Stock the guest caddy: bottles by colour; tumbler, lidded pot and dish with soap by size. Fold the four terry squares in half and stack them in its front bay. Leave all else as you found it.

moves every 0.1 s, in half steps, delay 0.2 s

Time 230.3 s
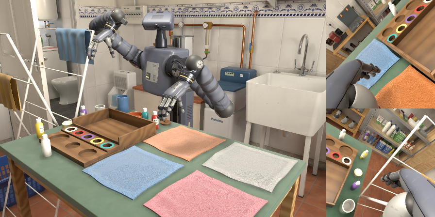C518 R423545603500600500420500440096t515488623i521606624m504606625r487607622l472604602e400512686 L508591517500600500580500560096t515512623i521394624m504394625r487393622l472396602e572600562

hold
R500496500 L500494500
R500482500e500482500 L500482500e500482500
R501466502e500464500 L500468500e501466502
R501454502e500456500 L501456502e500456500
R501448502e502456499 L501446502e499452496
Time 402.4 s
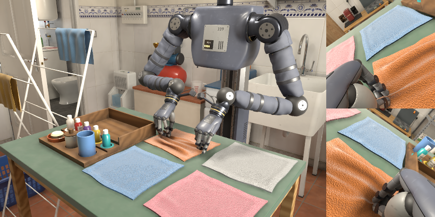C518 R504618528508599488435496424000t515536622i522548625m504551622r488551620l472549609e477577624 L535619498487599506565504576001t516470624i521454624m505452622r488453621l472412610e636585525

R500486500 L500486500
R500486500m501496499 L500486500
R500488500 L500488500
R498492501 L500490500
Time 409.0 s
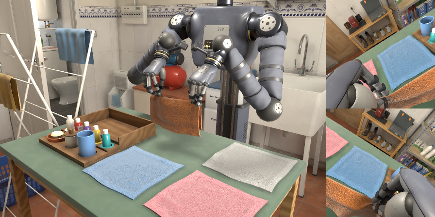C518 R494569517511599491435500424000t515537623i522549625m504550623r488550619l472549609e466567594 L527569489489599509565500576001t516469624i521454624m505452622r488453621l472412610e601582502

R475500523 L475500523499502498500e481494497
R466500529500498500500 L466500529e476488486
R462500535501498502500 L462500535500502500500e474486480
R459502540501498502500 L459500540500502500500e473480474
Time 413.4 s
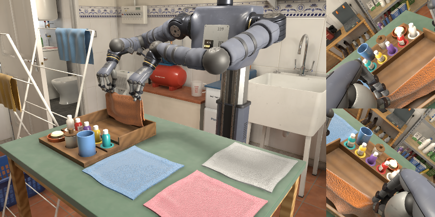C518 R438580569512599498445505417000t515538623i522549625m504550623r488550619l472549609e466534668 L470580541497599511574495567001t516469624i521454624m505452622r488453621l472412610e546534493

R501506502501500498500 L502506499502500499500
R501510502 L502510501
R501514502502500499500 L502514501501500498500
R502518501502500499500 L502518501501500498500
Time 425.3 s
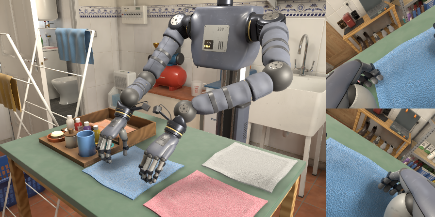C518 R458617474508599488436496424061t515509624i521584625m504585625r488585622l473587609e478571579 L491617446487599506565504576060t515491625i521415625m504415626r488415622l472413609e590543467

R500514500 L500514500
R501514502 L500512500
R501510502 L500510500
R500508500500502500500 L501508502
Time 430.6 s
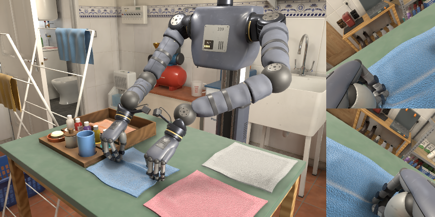C518 R458619474508599488435496424000t515534623i521547624m504550623r488547621l472549609e479572579 L491619446487599506565504576000t513459621i521455624m504454622r488453622l472451609e589545468

R502486499 L501486502
R500490500 L500490500m500504498
R500494500 L500494500
R500496500
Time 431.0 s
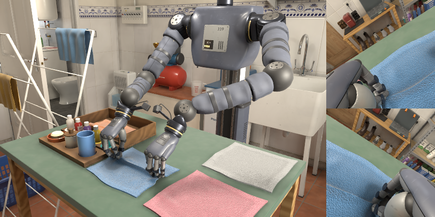C518 R458616474508599488435496424000t516534623i521547625m504550623r488547621l472549609e478571579 L491616446487599506565504576000t513459621i521455624m505453622r488453622l472451609e590543467

hold
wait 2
Lt506479490i498513493m500501499r499497500l500498501
Lt504497499i500495501m500488502r499486502l498487502
Lt503519504i501474503m499477504r499474502l499475501
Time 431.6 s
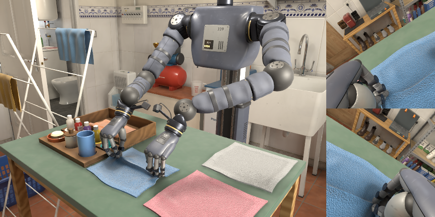C518 R458615474508599488435496424000t516534623i521547625m504550623r488547621l472549609e478570579 L491615446487599506565504576000t512459620i521455624m504453622r488453622l472451609e590543467

Lt502527504i500471502m499473503r500469501l500474500
Lt501525503i500475500m500482501r501480498
Li499486499m500488500l502491499
Ll501495499
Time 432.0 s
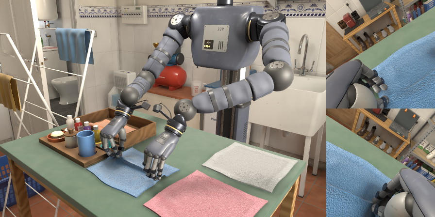C518 R458615474508599488435496424000t516534623i521547625m504550623r488547621l472549609e478570579 L491615446487599506565504576012t515466623i521441626m504437625r486435624l470433611e590543467

Li500497500m500496500
hold
hold
hold
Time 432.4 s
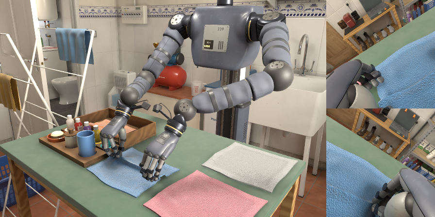C518 R458615474508599488435496424000t516534623i521547625m504550623r488547621l472549609e478570579 L491615446487599506565504576049t515485624i521421626m504421626r487421622l472419610e590543467

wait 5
L500502500
L500506500
L500512500
L500514500
L500516500
L500516500502500499500
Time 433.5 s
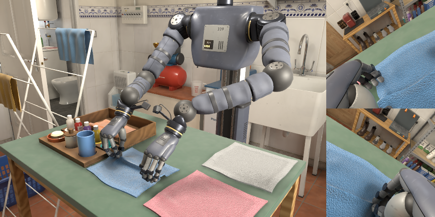C518 R458615474508599488435496424000t516534623i521547625m504550623r488547621l472549609e478570579 L491616446487599506565504576050t515486624i521421626m504420626r487421622l472418610e590544468

L500512500
L500506500
L500504500
L500504500499500498500
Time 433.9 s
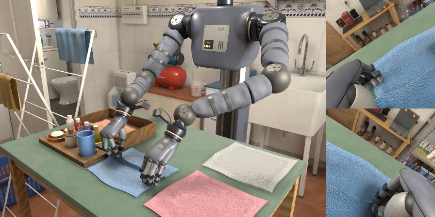C518 R458615474508599488435496424000t516534623i521547625m504550623r488547621l472549609e478570579 L491620446487599507565503576050t515486624i521421626m504421625r487421622l472418610e589545468

hold
hold
Lt499509501i500492500m501491500r500492500l500492499
Lt499519500i500483500m501480499r500483500l501488498
Lt499523499m501477499r500484500l501489498
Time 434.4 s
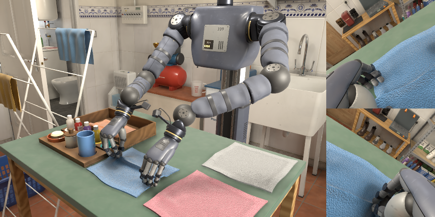C518 R458615474508599488435496424000t516534623i521547625m504550623r488547621l472549609e478570579 L491620446488599507565503576050t515486624i521421626m504421625r487421622l472418610e588545469

Lt500522497m500481498
Lt500517497m500489499l500496498
Lm499500500
Lt500495501i500501500m499504501r500504500l499500500
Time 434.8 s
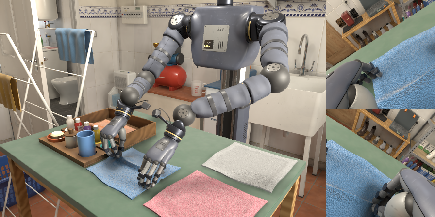C518 R458615474508599488435496424000t516534623i521547625m504550623r488547621l472549609e478570579 L491620446488599507565503576087t515503624i521405626m505399624r487404622l473406607e588545469

Lt500482503i500505501m500508502l499500500
Lt500472503i500509501m500509501
Lt501470502i499511501m500509501
Lt501479500i500507500m500506500
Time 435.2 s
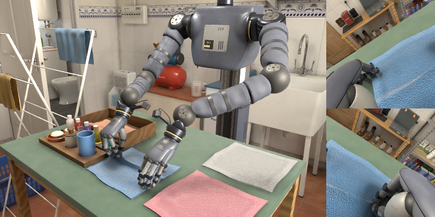C518 R458615474508599488435496424000t516534623i521547625m504550623r488547621l472549609e478570579 L491620446488599507565503576091t515508624i521406626m504398625r487406622l473407608e588545469

Lt500489499i500502499r500502500l500499500
Lt500497499i500499499m500502500r500504500l500501500
Li500500499m500505500r500507500l500505501
Li500501500m500505500r500508500l500506501
